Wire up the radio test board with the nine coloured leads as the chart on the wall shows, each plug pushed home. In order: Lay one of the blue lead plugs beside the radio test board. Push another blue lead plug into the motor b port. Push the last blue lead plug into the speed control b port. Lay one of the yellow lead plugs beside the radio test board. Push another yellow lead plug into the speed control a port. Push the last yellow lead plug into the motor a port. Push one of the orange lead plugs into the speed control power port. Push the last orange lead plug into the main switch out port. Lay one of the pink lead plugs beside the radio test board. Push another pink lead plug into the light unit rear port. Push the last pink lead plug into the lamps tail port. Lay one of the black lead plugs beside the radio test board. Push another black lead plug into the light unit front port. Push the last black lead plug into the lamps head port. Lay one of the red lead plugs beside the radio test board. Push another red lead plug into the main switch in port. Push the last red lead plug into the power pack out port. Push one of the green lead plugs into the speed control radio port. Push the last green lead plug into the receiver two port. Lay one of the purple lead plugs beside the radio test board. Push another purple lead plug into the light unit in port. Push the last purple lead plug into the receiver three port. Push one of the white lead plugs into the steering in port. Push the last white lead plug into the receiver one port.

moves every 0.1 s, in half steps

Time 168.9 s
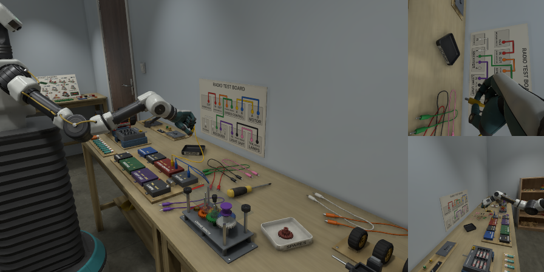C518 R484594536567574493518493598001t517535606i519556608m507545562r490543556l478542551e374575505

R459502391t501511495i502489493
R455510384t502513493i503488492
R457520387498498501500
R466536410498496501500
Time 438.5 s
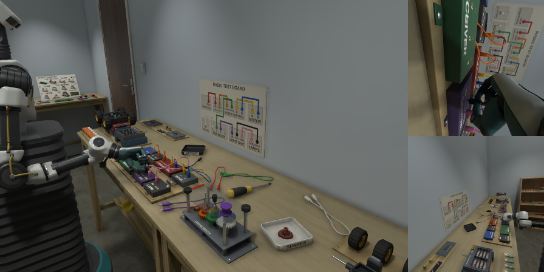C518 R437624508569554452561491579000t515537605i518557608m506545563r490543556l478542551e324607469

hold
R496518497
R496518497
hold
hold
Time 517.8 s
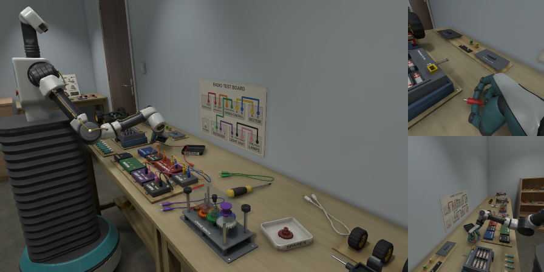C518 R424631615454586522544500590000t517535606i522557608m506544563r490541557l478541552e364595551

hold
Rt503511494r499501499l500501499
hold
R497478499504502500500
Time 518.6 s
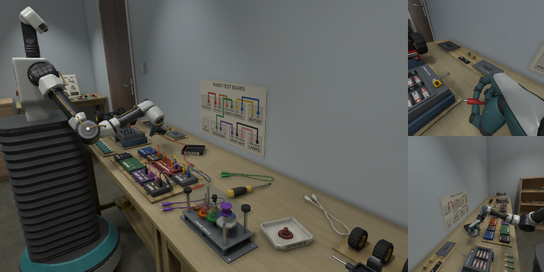C518 R424616615454583531547493588000t517535606i523556608m506545562r490542556l478542550e366590542

R497360499520504506500t504515490i499486491
R497358499520504506500t504518489i502484490
R499358498520502506500t503519488i504482488
R497360499520500506500t503521486i505480486
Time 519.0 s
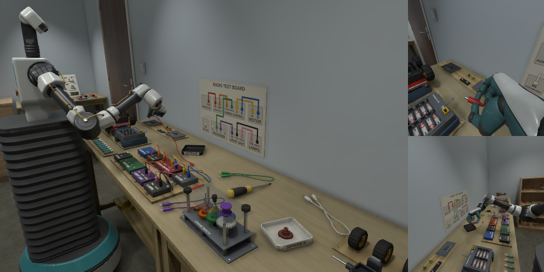C518 R424589615452576543550483585000t518536606i519557608m506545562r490543556l478542550e372579531

R497358499520498508500t503523484i505478484
R497360499518496509500
R500358500517496507500
R500360500514496507500
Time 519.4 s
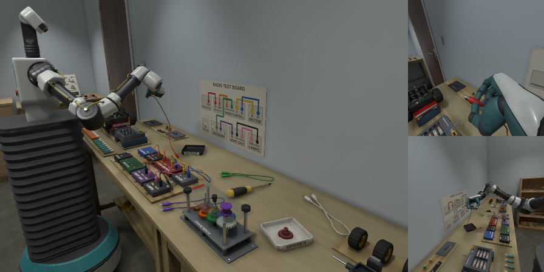C518 R424561615447568551549475583000t518536605i519556608m506545562r490543556l478542550e378567528

R500358500512494507500
R497362499510494506500
R496364502509494505500
R499382503508496498500
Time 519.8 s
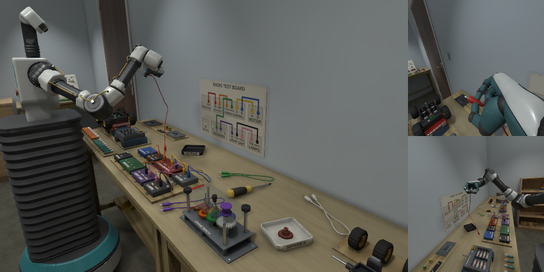C518 R424533615443562554547471583000t519536606i519556608m506545562r490543556l478542550e386559535

R506414508506496490500
R519442516509498473500
R532454525513496454500
R542464533516496437500
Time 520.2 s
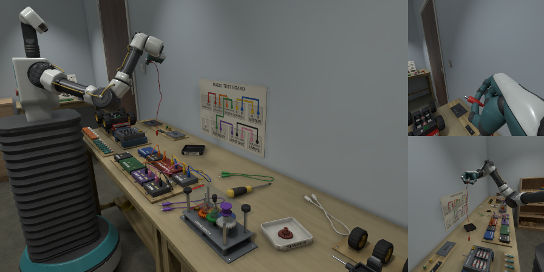C518 R429519617452567557539458582000t519536606i519556608m506545562r490543556l478542550e391554546

R546474536517496430500
R546482536515496429500
R546488536513496430500
R547492537512498428500
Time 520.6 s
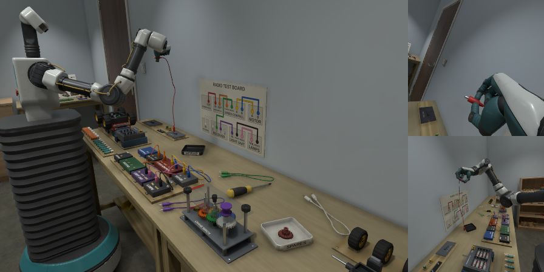C518 R440516625486576563510437577000t519536606i519556608m506545562r490543556l478542550e394552557

R546496536509500427500
R546498536505500427500
R546498536503500428500t502519487i505481486m500501500r500501499
R547498537502500426500t501515491i503484490m500501498r500501498l500501499
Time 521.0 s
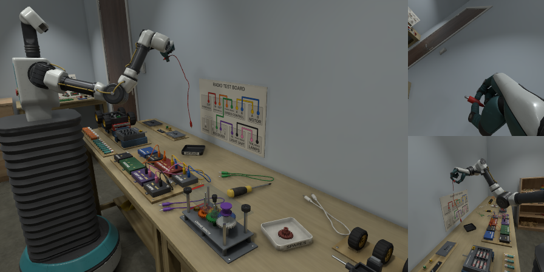C518 R452516632522571567478437574000t518536606i519556608m506545562r490543556l478542550e395552565

R544500537499500428500t500511494i502488493
R541500534498500435500t500510494i502489493m500500499
R536500529497500442500i500489493m500500501r500500501l501499501
R529500524496502451500
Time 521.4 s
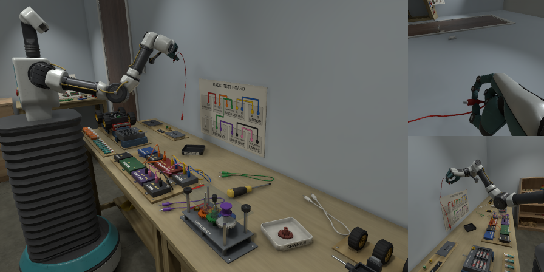C518 R462516639551554567452454575000t515536606i526554607m506546561r490544555l478543550e395552572

R522498518497502461500t504511494i495492495
R513498514497500475500
R505496506498500487500
hold
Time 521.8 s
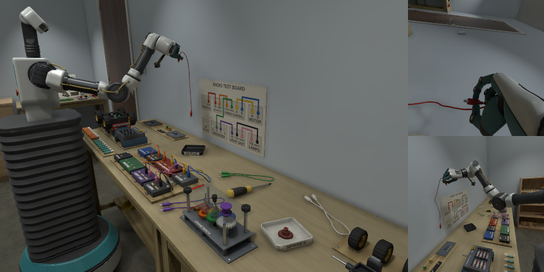C518 R466516642561544566444465575000t516536606i523555607m506546562r490543556l478542550e394552575

hold
hold
Rt505511493i498490494
hold
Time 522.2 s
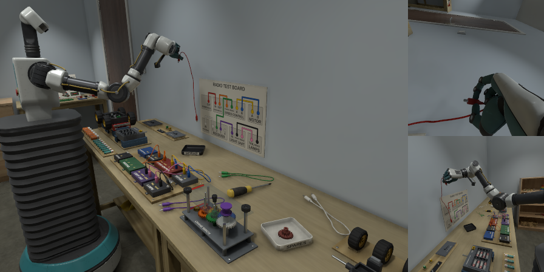C518 R466516642561544565445465576000t517535606i524555607m506546562r490543556l478542550e394552575

R494498501
hold
hold
hold
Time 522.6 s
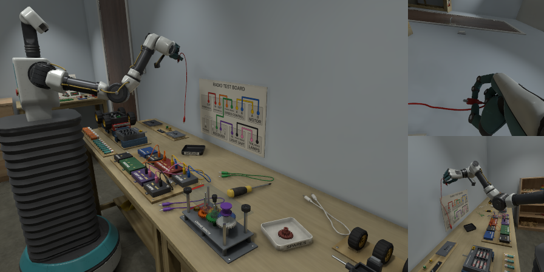C518 R466516642561544565445465576000t518535606i526555607m506546562r490543556l478542550e394552575

hold
Rt504512493i495489493
hold
hold
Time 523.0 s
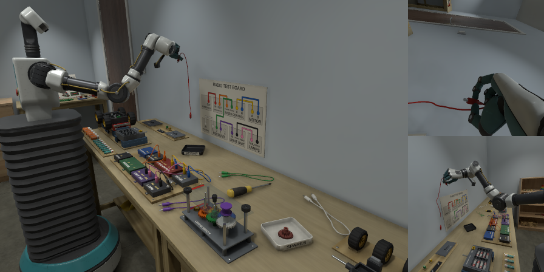C518 R466516642561544565445465576000t518535606i524555607m506546562r490543556l478542550e394552575

hold
R496528495487500502500t504512493i498489493
R494562492476500505500
R494596487464502508500i499490494
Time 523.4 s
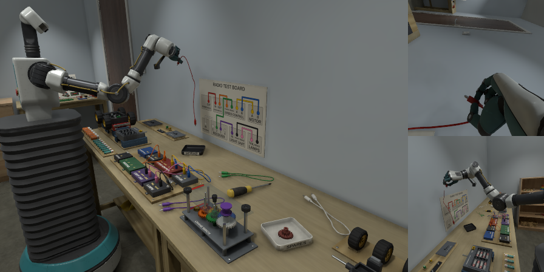C518 R466523641561550562445470578001t521535605i519556607m506546562r490543556l478542550e394554575

R493610481460504513500i502491495
R492620473459514517500t501513494i502490495m500499501
R487622464461526521500t501515492i503488493
R485620454466540521500t500518490i503485490
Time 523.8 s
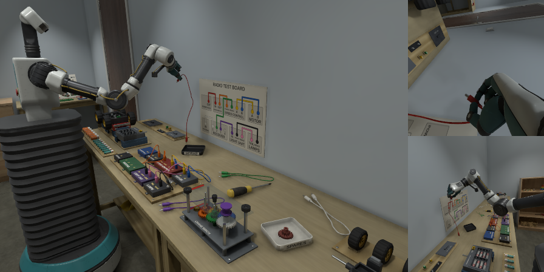C518 R465548635558571540455487588000t522536606i518556608m506545563r490543556l478542550e390563576

R486616447474550519500t500520488i504483488
R485616441480558514500t501522486i505481486
R482614435486562509500t501523484i505479484
R481604436490560503500
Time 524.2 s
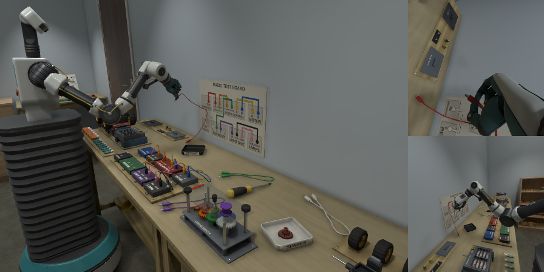C518 R463569623558581510487497599000t521536606i519556608m506545563r490543556l478542550e381580570

R481592438495556498500
R478588431497556495500
R472588418497558493500
R462582407497556493500
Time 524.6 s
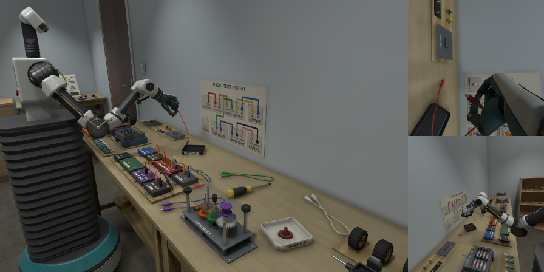C518 R458592606557580480532500595000t521536606i519556608m506545563r490543556l478542550e366594561

R455566402497554490500
R447544394498552492500
R441524395497548495500
R440508402497542495500
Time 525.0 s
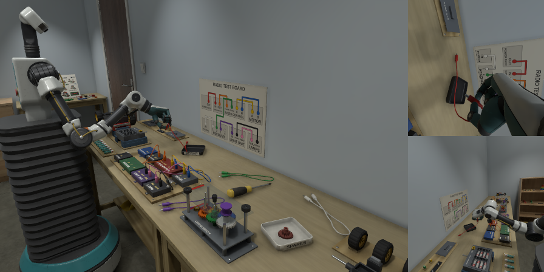C518 R448602584551577460563498577000t521536606i519556608m506545563r490543556l478542550e352601545

R442504410497536495500
R445510413500530496500t501523484i506478483
R448522419502526495500
R462534443502518495500
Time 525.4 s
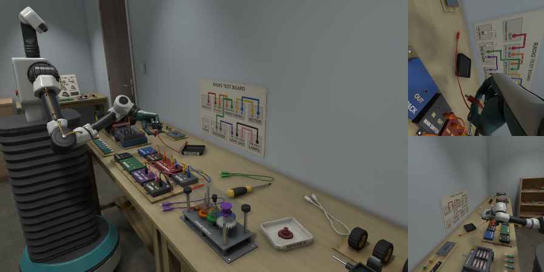C518 R437605566544575450578495562000t520536606i519556608m506545563r490543556l478542550e344593522

R478542468503510496500t501521485i505479484
R495556489t500519487i504481486
R505562497498500501500t500515491i504485490m500501499r500500499
R510548497t499510494i502488493m500501498l500501499
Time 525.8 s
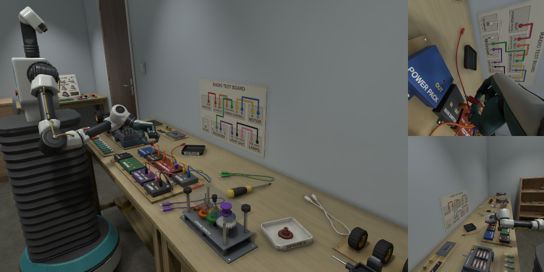C518 R435616561543575449581494559000t519536606i518556608m506545563r490543555l478542550e337594519

R512522497i503489493m500501499
R516506492l500500501
R520502491
R517498494
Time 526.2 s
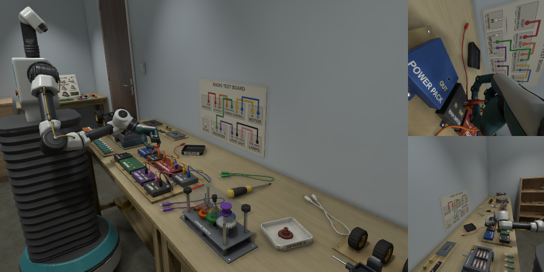C518 R438619560543574449581494559000t515536606i526554607m506546561r490543555l478542551e338594519

Rt505511493i494492495m500499501r500500501
hold
hold
hold
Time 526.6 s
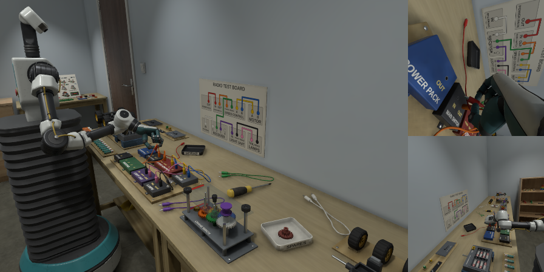C518 R439619559543575449581494559000t519535605i519556608m506545562r490543556l478542551e338594519

hold
R501498502
R502498504
hold
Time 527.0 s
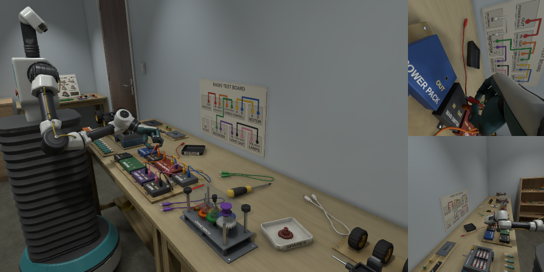C518 R439619559543575449581494559000t519535605i519556608m506545562r490543556l478542551e339594520

R499498503
hold
hold
R497504499491500491500t501511494
R496510497481500483500
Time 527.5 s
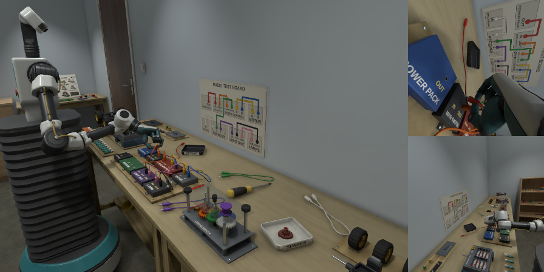C518 R439620559544573448581494559000t519535605i519556608m506545562r490543556l478542551e338595521

R496514497474500479500t500512494i502489494
R496512497474500479500t500511494i502490494
R497512499482500486500
R497510499
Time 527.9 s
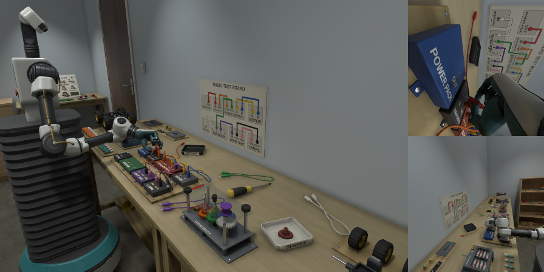C518 R439622558552558438580493560000t518535605i519556608m506545562r490543556l478542551e331601528

hold
hold
hold
hold
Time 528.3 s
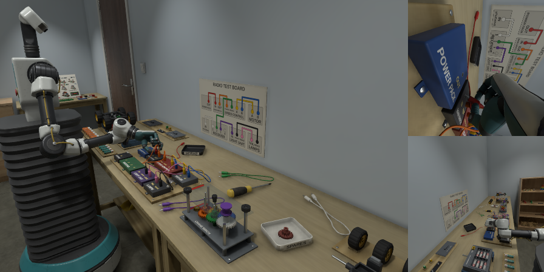C518 R439623558553557437580493560000t518535605i519556608m506545562r490543556l478542551e330602528

R499500503
R499502503
hold
R498500501t501512494i502488493
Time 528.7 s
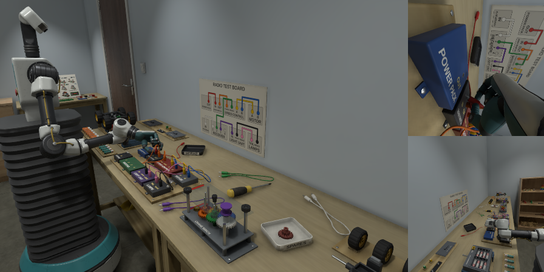C518 R439623558553557437580493560000t518535605i519556608m506545562r490543556l478542551e330602529

Rt501514492i503486491
Rt502517491i502483489
Rt502519489i501481486
Rt503521487i504480485
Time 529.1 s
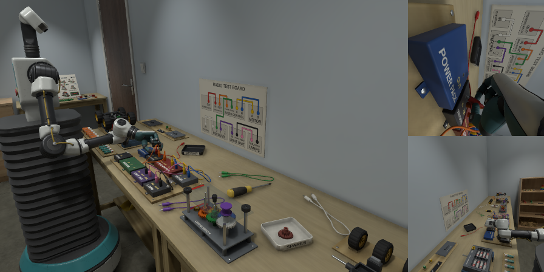C518 R439623558553557437580493560000t518536605i519556608m506545562r490543556l478542551e330602529

Rt503523485i505478483
hold
R502498499
R505498497
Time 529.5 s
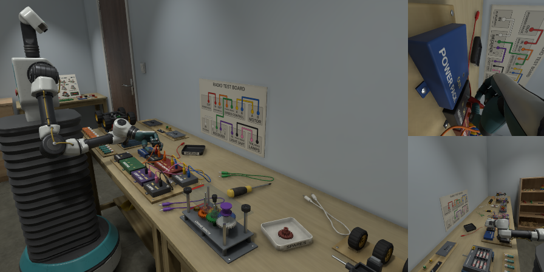C518 R439624558552557437580493560000t518536605i519556608m506545562r490543556l478542551e330602528

R505498497
R504500500
R501500502
R496500502
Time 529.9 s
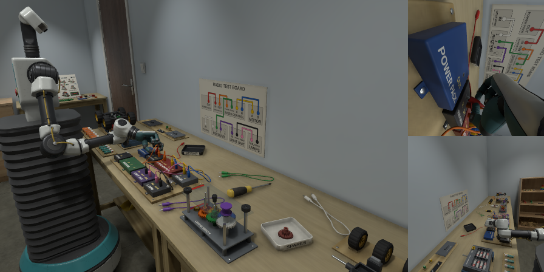C518 R440624558552557437580493560000t517536605i519556608m506545562r490543556l478542551e331602528

R493498503
R489500505
R490500507
R491500509
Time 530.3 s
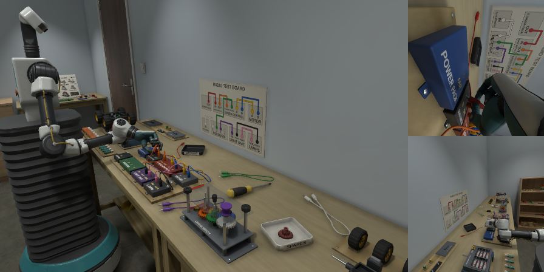C518 R439623558553557437580493560000t517537606i518557608m506545562r490543556l478542551e330602529

R494498510
R492498511501500502500
R493498512i506477481
R493498512503498501500
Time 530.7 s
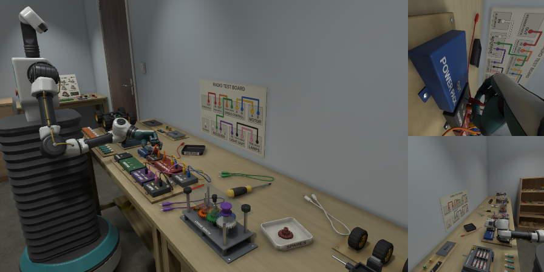C518 R438623560552557437580493560000t516537606i518557609m506545562r490543556l478542551e329603531

R494500510
R495500507503500501500
hold
R496500506501500502500
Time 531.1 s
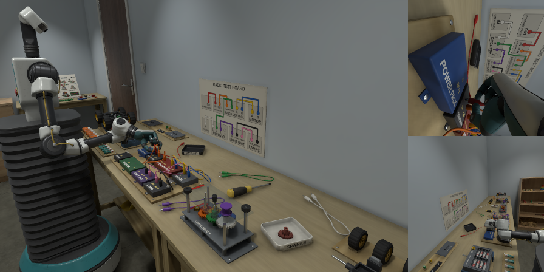C518 R438623560553558438580492560000t516536606i518557609m506545562r490543556l478542551e329603531

hold
hold
R493502508500500500500
R492502511497500499500
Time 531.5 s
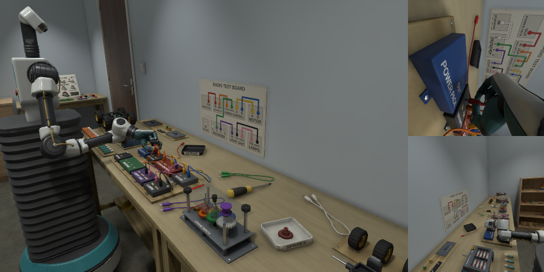C518 R437623561553557437579493560000t516536606i518557609m506545562r490543556l478542551e329603531

R493504508496500495500
R495504504493500495500
hold
hold
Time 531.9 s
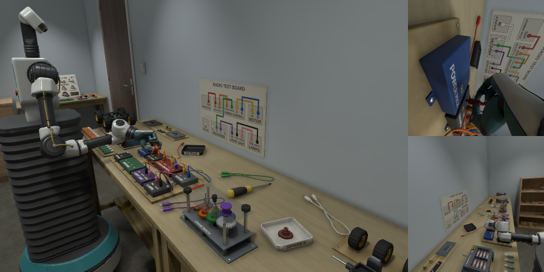C518 R437623561555553435579492561000t516536606i518557609m506545562r490543556l478542551e327605533

hold
hold
hold
hold
R498506501
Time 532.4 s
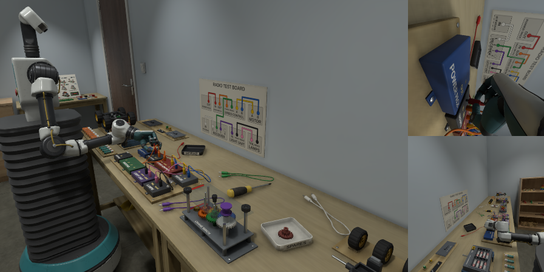C518 R437623561555553435579492561000t516536606i518557609m506545562r490543556l478542551e327605533

R497512499
R496520497
R496524495
R496522495
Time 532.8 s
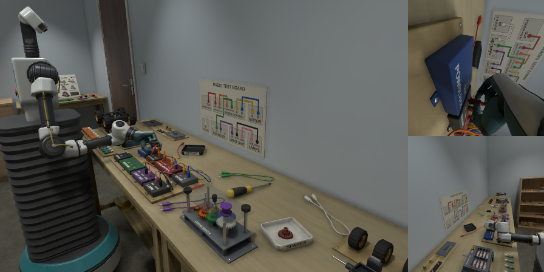C518 R437625561555553436579492561000t515537606i518558609m506545562r490543556l478542551e327605533

R497520495
hold
hold
R496506500
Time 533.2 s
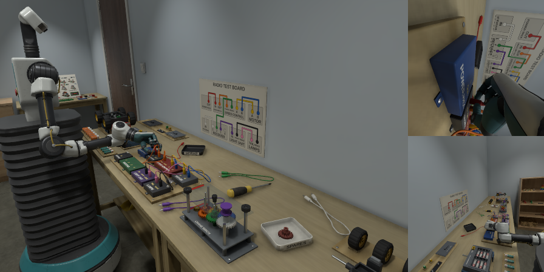C518 R437626561555553436579492561000t514537605i518558609m506545562r490543556l478542551e327605533

R496500502
R496494502t507521486i506476479
R496490502
R497490504
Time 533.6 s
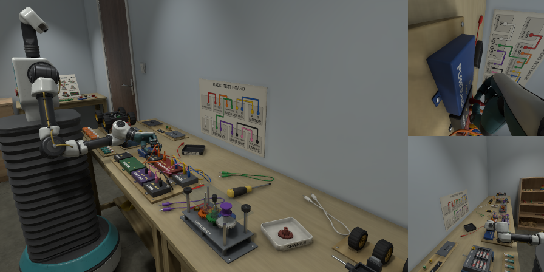C518 R437625561554554435579493561000t516536606i518557609m506545562r490543556l478542551e327605533

hold
R495498504
R495502504
hold
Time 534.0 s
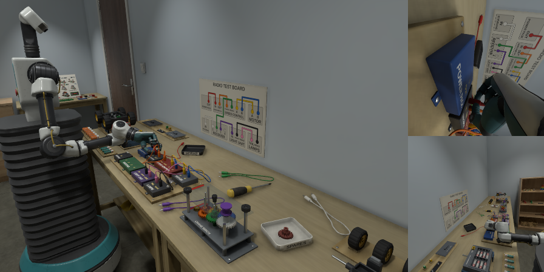C518 R437625561554553435579493561000t517536606i518557609m506545562r490543556l478542551e327605534

hold
Rt504517489i505481485
R496500502t501506497i501493496
R496498502t500499500i500501500
Rt500497500i499503500
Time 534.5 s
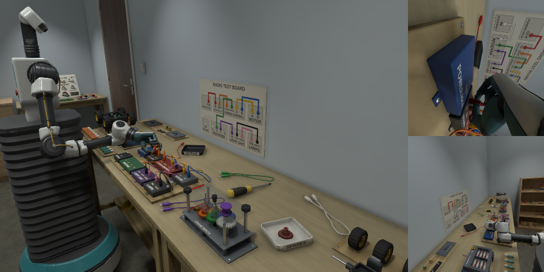C518 R437625561554554435579493561001t516535606i518559609m506545562r490543556l478542551e327605533

Rt500494501i499505499
R499498503t501493501i499506499m500499505r500498503l501498502
Rt501497500i500504499m500499506r500499503l501497504
Ri500501500m500500507r500498506l500499503
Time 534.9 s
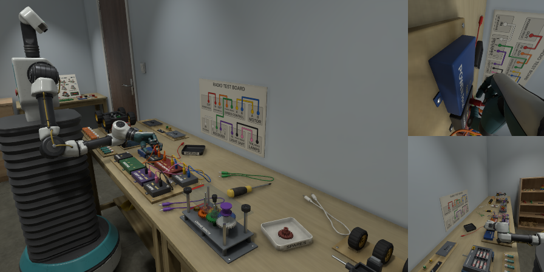C518 R437625561554554435579493561009t517530606i518565608m506544568r490542559l478540554e327605534

R494488510i500499500m500500506r500499504l500499502
R482472522m500500505l500500502
R474446530499502498500r500500502
R476418529501504497500m500500502r500500502l501500502
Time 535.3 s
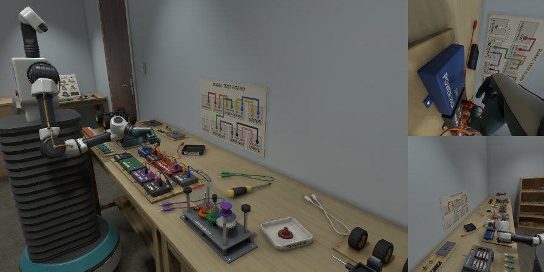C518 R433618565554553435580492560009t517530606i518564608m506544573r490541563l478540556e325606537

R485400520r500500502
R493394512502502499500r500500502l500500502
R505398511507506501500r500500502l500500502
R523402520520510504500
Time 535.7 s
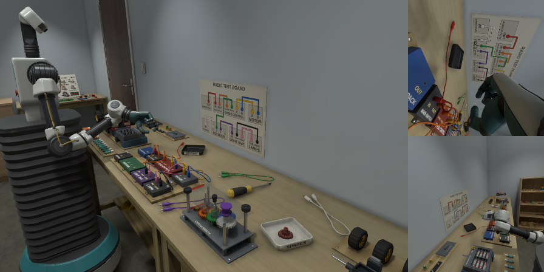C518 R433599568552556436581490557008t517530606i518564608m506544574r490541565l478539559e331607540

R543414535535518508500
R562432546551524509500
R572452554561530511500
R577466554563534512500
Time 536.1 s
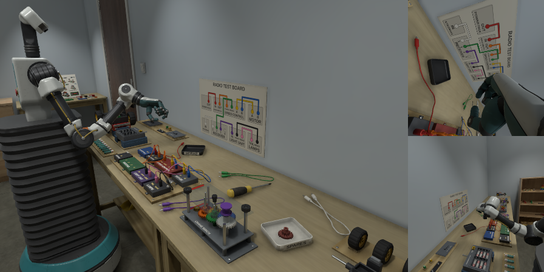C518 R445587577538579452591479536008t517530606i518564608m506544574r490541566l478539559e352603554

R575478555564536514500
R573488551563536512500
R570492549563534512500
R570492549563536512500
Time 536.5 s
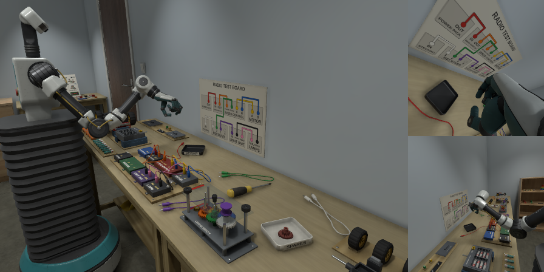C518 R458586587522595480597479507008t517530606i518564608m506544574r490541566l478539559e367594566

R569492547560536514500
R564494545556532515500
R557496539551528513500
R546496531541524511500
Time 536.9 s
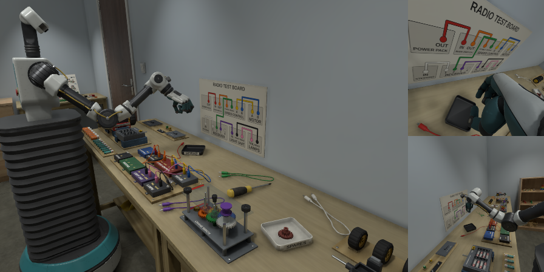C518 R472586599510598518597494476008t517530606i518564608m506544574r490541566l478539559e378583573

R530496521528518509500
R512496512
hold
R496496502
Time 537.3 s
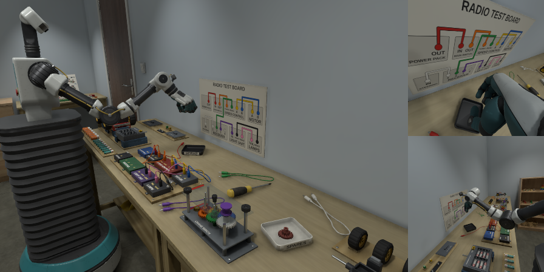C518 R475586601508596526595500470008t517530606i518564608m506544574r490541566l478539559e380580575

hold
hold
B497508499
B493521498
B489533497
